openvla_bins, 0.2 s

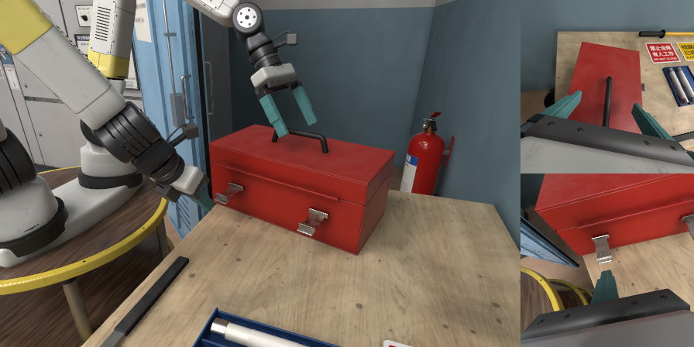R -118 67 720, 35 50 79, 83 23 -51, 0. L 87 -114 766, 44 90 2, -64 33 -69, 110. Camera 1342, 0 -91 -42

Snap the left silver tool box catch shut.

136 139 146 128 129 129 0 133 148 133 128 128 128 255
